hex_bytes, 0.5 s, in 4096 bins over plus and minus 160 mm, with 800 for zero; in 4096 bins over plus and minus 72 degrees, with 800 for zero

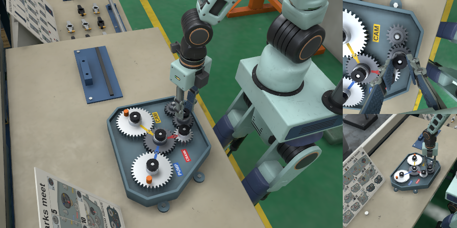R 90 727 653, 0 100 0, 71 -1 70, 31. Base. Camera 828, 5 75 65, 100 -7 0

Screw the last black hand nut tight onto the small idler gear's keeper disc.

800800800800800800AAA800800800
